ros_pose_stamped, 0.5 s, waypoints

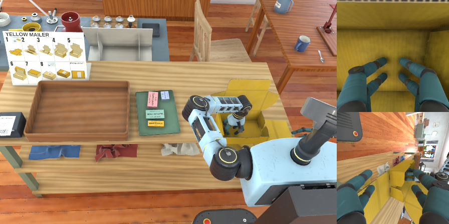R 330 -250 90, 2 88 -47, 2 47 88, 80, tips 19 -48 131, 19 48 131, -19 48 131, -19 -48 131. L 450 38 18, 0 0 -100, 2 100 0, 23, tips 19 20 131, 19 -20 131, -19 -19 131, -19 20 131. Base. Camera -372 525 1275, 60 -10 -79, -7 -99 7
right_pose: {position: {x: 0.3296, y: -0.2499, z: 0.0901}, orientation: {x: 0.011, y: 0.856, z: 0.517, w: 0.003}}
right_gripper: {position: 0.0799}
right_thumb: {thumb_x: 0.0187, thumb_y: -0.0482, thumb_z: 0.1310}
right_index: {index_x: 0.0186, index_y: 0.0479, index_z: 0.1312}
right_middle: {middle_x: -0.0186, middle_y: 0.0480, middle_z: 0.1310}
right_ring: {ring_x: -0.0186, ring_y: -0.0475, ring_z: 0.1313}
left_pose: {position: {x: 0.4502, y: 0.0382, z: 0.0176}, orientation: {x: 0.012, y: 1.000, z: 0.000, w: 0.002}}
left_gripper: {position: 0.0232}
left_thumb: {thumb_x: 0.0186, thumb_y: 0.0198, thumb_z: 0.1309}
left_index: {index_x: 0.0186, index_y: -0.0196, index_z: 0.1308}
left_middle: {middle_x: -0.0186, middle_y: -0.0195, middle_z: 0.1310}
left_ring: {ring_x: -0.0186, ring_y: 0.0199, ring_z: 0.1310}
base: {forward: 0.0000, left: 0.0000, turn_left: 0.000}

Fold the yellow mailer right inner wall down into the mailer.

right_pose: {position: {x: 0.3316, y: -0.2517, z: 0.0557}, orientation: {x: 0.010, y: 0.856, z: 0.517, w: 0.003}}
right_gripper: {position: 0.0800}
right_thumb: {thumb_x: 0.0187, thumb_y: -0.0484, thumb_z: 0.1309}
right_index: {index_x: 0.0186, index_y: 0.0483, index_z: 0.1312}
right_middle: {middle_x: -0.0186, middle_y: 0.0483, middle_z: 0.1310}
right_ring: {ring_x: -0.0186, ring_y: -0.0479, ring_z: 0.1313}
left_pose: {position: {x: 0.4499, y: 0.0396, z: 0.0090}, orientation: {x: 0.013, y: 1.000, z: -0.001, w: 0.002}}
left_gripper: {position: 0.0253}
left_thumb: {thumb_x: 0.0178, thumb_y: 0.0207, thumb_z: 0.1317}
left_index: {index_x: 0.0186, index_y: -0.0202, index_z: 0.1310}
left_middle: {middle_x: -0.0186, middle_y: -0.0215, middle_z: 0.1320}
left_ring: {ring_x: -0.0186, ring_y: 0.0201, ring_z: 0.1312}
base: {forward: -0.0001, left: 0.0000, turn_left: 0.000}
